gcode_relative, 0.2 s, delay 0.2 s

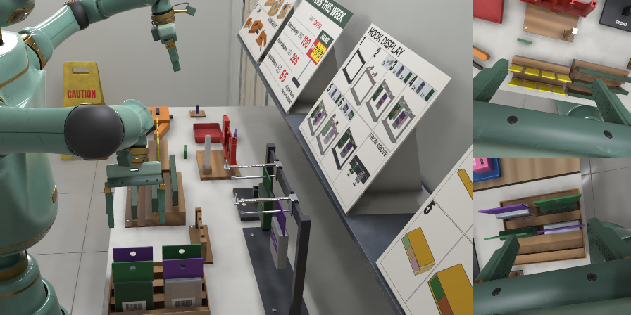R 357 -240 206, 3 -42 -91, -100 -8 0, 93. L 467 402 363, 26 0 -97, 0 -100 0, 110. Base. Camera 398 -1288 856, 14 89 -43, 99 -14 4

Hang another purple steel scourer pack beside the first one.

T1 G91 G1 X-1.8 Y-0.4 Z-8.2 A0.0 B0.0 C-0.2 S93.1
